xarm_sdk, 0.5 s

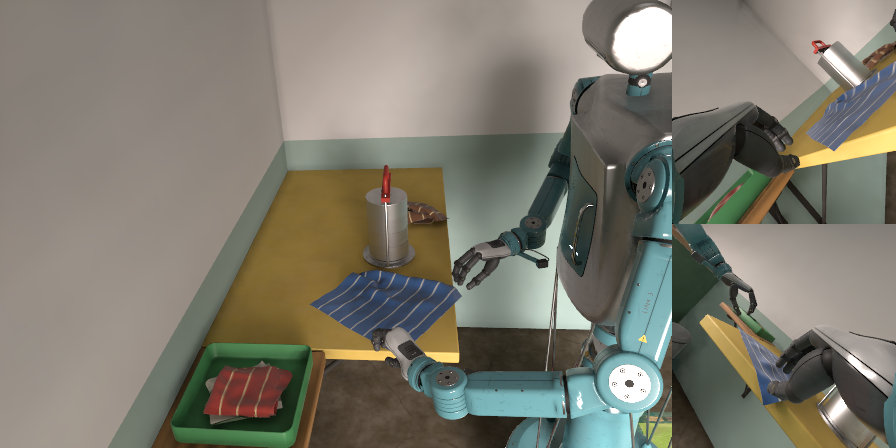R 347 -95 34, 57 32 -76, 66 37 65, 24, tips 15 27 124, 21 66 125, 4 66 125. L 527 190 51, 46 -52 -72, -47 54 -70, 18, tips 15 -30 124, 21 -63 125, 4 -63 125. Base. Camera 438 1082 865, 16 -86 -48, -99 -14 -8
right.set_servo_cartesian([346.6, -95.5, 34.5, 139.4, -0.2, 119.6])
right.set_gripper_position(212)
right.move_thumb(14.9, 27.4, 124.4)
right.move_index(21.0, 66.2, 125.4)
right.move_middle(4.0, 66.4, 125.4)
left.set_servo_cartesian([526.5, 190.5, 51.5, -135.9, 0.2, -139.1])
left.set_gripper_position(158)
left.move_thumb(15.1, -30.4, 124.5)
left.move_index(21.3, -63.1, 125.3)
left.move_middle(4.1, -63.4, 125.2)
base.move(0.0, 0.0, 0.0)

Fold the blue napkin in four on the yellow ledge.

right.set_servo_cartesian([340.2, -95.6, 16.6, 127.6, 0.5, 103.8])
right.set_gripper_position(337)
right.move_thumb(14.9, 17.3, 124.4)
right.move_index(21.0, 75.5, 125.5)
right.move_middle(4.0, 75.7, 125.4)
left.set_servo_cartesian([509.1, 174.4, 20.9, -131.0, 0.2, -142.3])
left.set_gripper_position(295)
left.move_thumb(15.0, -20.3, 124.5)
left.move_index(21.3, -73.3, 125.4)
left.move_middle(4.1, -73.7, 125.3)
base.move(0.0, -0.1, 0.0)
